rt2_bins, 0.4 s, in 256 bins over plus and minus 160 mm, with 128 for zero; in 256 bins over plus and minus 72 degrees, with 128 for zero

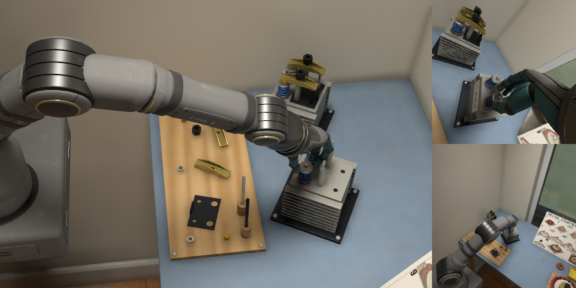R 602 -8 137, 0 1 -100, 92 40 0, 25, tips 13 21 105, 20 58 105, 5 58 106. Base. Camera 355 -720 1071, 8 64 -77, 99 -12 0

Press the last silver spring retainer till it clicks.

0 127 128 131 128 128 128 185 128 131 128 128 126 128 128 126 127 128 128 128
